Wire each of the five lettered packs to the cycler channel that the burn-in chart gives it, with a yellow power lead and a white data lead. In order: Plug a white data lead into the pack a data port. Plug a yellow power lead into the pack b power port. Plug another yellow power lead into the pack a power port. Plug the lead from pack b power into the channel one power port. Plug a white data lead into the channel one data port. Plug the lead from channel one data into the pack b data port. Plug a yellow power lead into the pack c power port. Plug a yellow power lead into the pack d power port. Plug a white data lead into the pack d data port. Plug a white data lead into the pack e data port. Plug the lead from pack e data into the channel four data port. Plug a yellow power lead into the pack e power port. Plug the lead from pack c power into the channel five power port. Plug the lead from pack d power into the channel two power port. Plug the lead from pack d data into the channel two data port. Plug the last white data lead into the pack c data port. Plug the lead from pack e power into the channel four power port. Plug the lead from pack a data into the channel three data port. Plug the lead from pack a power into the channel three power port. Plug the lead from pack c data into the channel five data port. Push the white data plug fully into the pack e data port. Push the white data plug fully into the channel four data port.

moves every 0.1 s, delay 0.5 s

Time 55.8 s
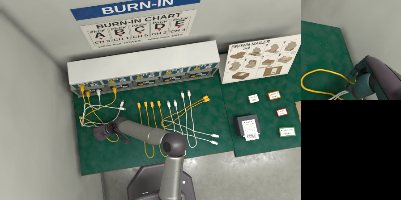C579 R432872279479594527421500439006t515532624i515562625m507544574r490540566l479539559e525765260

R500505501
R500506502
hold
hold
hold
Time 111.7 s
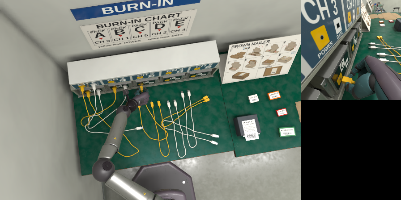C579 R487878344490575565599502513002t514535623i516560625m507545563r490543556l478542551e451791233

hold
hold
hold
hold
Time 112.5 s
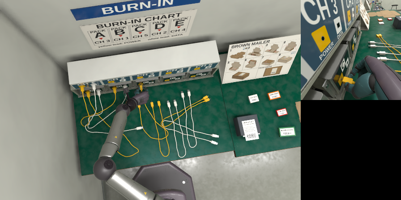C579 R487878345490575565599504511003t515534624i516560625m507545563r490543556l478542551e451791234

R500499501500500501500t503516494i503484494
R500498501500501501500t504526489i505475489m500500501
R499498503500503503500t504529487i506472486
R497499504500504504500i506471486
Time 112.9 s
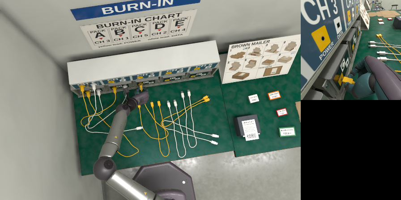C579 R487878345490575565599504511003t515535624i516560625m507545563r490543556l478542551e451791234

R496499506500504504500m500500499
R496499507500504504500
R496498509500503504500
R496498509500502503500
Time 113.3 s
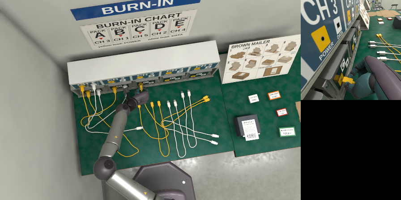C579 R487878345490576565599504510000t516537623i516559625m507545563r490543556l478542551e452790235

hold
hold
R496500507t506527487i506469485
hold
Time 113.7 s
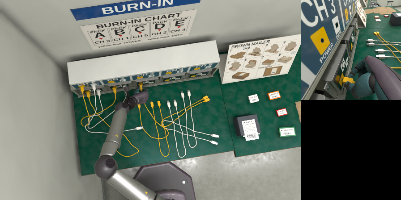C579 R487878346491576565600509504001t514537623i516559625m507545562r490543556l478542551e454789237

R496500506501499501500
hold
hold
hold
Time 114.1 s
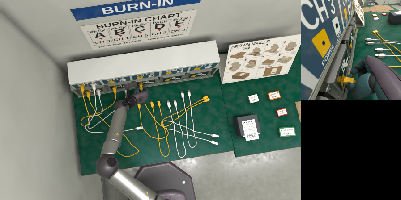C579 R486878346491576564599510502001t512537623i515560625m507545562r490543556l478542551e454789237

hold
hold
hold
hold
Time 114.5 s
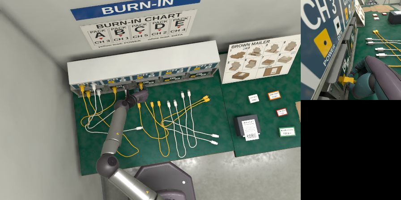C579 R486878347491576565599510502001t512537623i516561626m507545562r490543556l478542551e454790238

hold
hold
hold
R500499494501496498500t507525489i506471486
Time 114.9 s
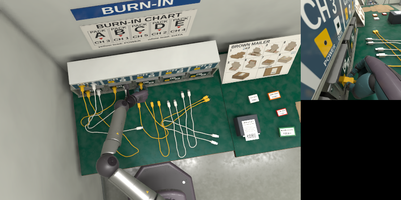C579 R486878347491576565599510502001t512537623i516561626m507545562r490543556l478542551e454790238

R504499485501492495500t507521492i505474489
R506500480501490492500t505518493i504477490
R507499478501490492500t503517494i504479492
R506499484501493495500t499517494i503481493
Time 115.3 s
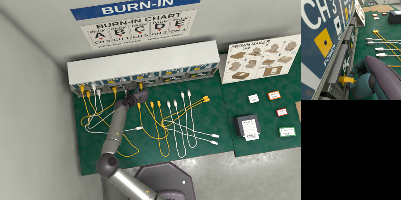C579 R486878347491576565599510502001t512537623i516561626m507545562r490543556l478542551e454790238

R504498490t497516494i503483494
Rt498516494i503484494
Rt502510497i502490496
Rt501504499i501494498
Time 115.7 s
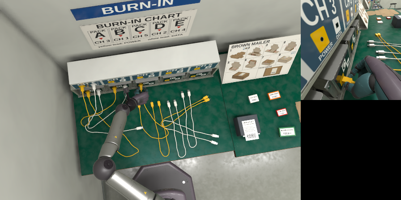C579 R487878343490576565599503513003t518535624i516560625m507545562r490543556l478542551e450790232

Rt501506498i501492497
Rt501508497i502490496
hold
Ri502489496
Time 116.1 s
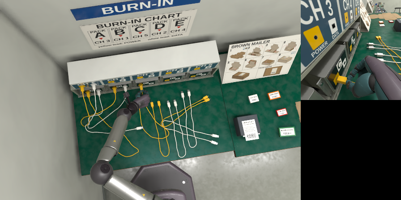C579 R488878340489575565599501515000t515541622i517554624m507545562r490543556l478542551e448791230

Rt500509497
hold
hold
Ri501488496
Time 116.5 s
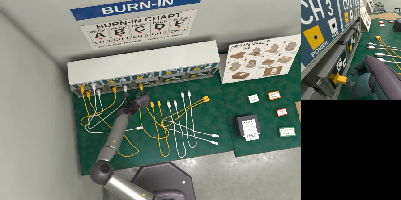C579 R488878340489575565599501515000t516541622i517555624m507545562r490543556l478542551e448791230

hold
Rt501509497
Rt501504498i501494497m499500502r500499502l500499501
Rt500494501i500504500m499499507r500497504l500499503
Rt500488502i499511501m500499507r500498508l501498507
R501499501t500487502i499512501m500499508r500499507
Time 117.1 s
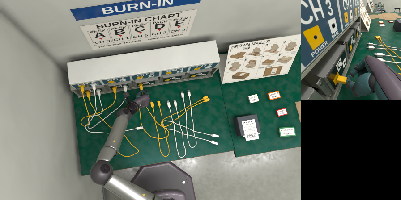C579 R488878340489575565599501515000t515541622i516554625m507545562r490543556l478542551e448791230

R501499507500499500500t500491501i499511501
R501499512499499500500t500497500i499505500m500499503r500500502l500500502
R501499511i499500500m500500502
R501499505499500500500
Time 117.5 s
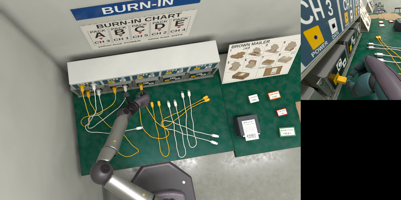C579 R488878340489575565599501515000t515539623i516555624m506544567r490541559l478540553e448791230

hold
Rt500505500i501495500
Ri501495500
Ri501495500
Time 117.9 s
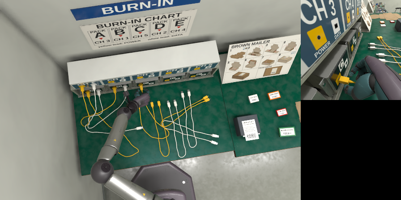C579 R488878343489576564599501516012t515528624i515567625m506543573r490540565l479539559e450791233

Rt499504500i500495500
Rt500499500
Rt500505498i500495498m500500499
R501500500t501511496i502490496m500500497r500500497l500500498
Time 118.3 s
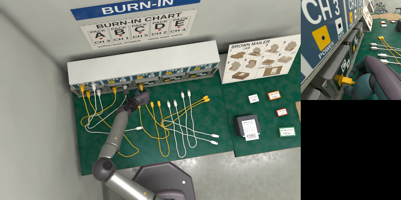C579 R488878344489576564599501516008t515531624i515564626m506543574r490540566l479539559e450791233

Rt501516495i502487495l501500497
Rm500500497r500500497
Ri502487495m500500497r500500497l501501498
Rm500500497l501500498
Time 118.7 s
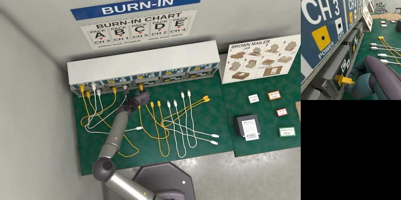C579 R488878344489576564599501516005t515532625i515560626m506544574r490540566l479539559e450791233

Rm500500497r500500497l500500498
hold
Rm500500497r500501497l500500498
hold
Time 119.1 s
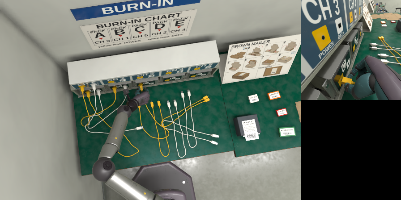C579 R488878344489576564599501516003t515533624i516559625m507544571r490540562l479539556e450791233

Rm500500497r500501498l500501498
hold
Rm500501498r500501499
hold
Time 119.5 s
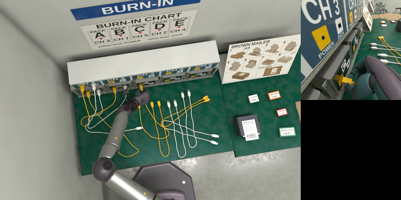C579 R488878344489576564599501516003t515533624i516559625m507544568r490540559l479540554e451791233

Rm500501499r499501499l500501499
hold
hold
R501499499500502502500
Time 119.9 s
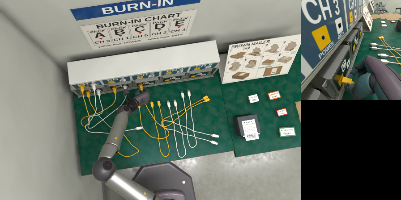C579 R488878344489576564599501516003t515533624i516559625m507544564r490541557l478541552e451791233

R501500500500505504500t503522492i504479492r500501500
R501499501500506505500t504530487i506472487
R499499504500505505500i504472486
R497498506499504505500t505531486i504471485
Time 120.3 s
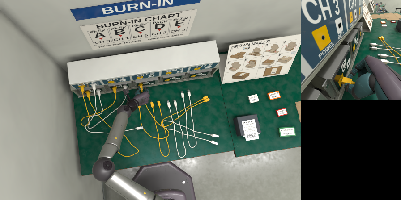C579 R488878344489576564599501516004t515533624i516559625m507545563r490542556l478542551e451791233

R497499507499505505500
R496499508499505505500
R496499508500505504500
R496499508500504504500
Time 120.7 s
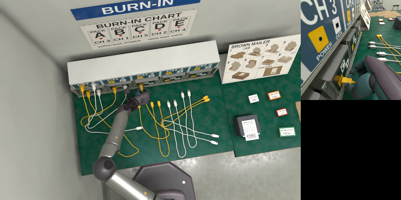C579 R488878344489576564599505511003t514534624i517558625m507545563r490543556l478542551e452789235

R496499508500503503500
R497500507
Rt510530487
hold
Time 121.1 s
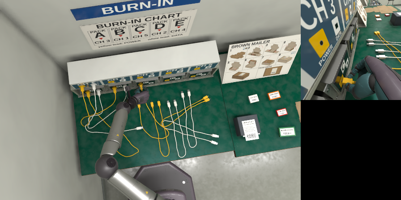C579 R487878346489576564599510505002t512535623i516559625m507545563r490543556l478542551e455788237

hold
R497500506501500502500
R497500507500502504500
R497500508500503505500
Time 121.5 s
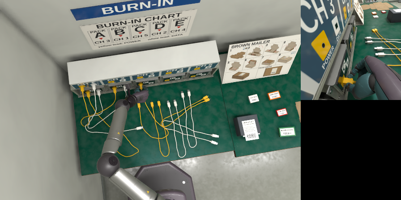C579 R487877347490576564599513500002t511535623i516559625m507545563r490543556l478542551e456788239

R497500508500504504500t507529487
R497500508
R497500508
R497501508501498500500
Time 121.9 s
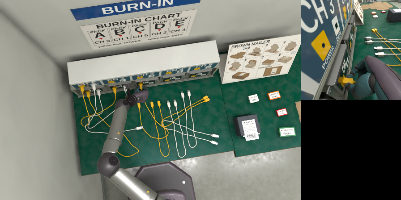C579 R487877347490576564599514500002t512535623i516559625m507545563r490543556l478542551e456788239

R497501508501496499500
hold
hold
hold
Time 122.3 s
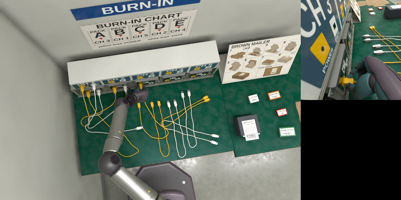C579 R487877347490576564598517495002t509536623i516559625m507545563r490543556l478542551e457787240

R499500504501499500500t505515495i503484494
R500499500t501500500i500499500
R501500500501500500500t500498500i500502500
R501499499500500500500t500496500i499503500
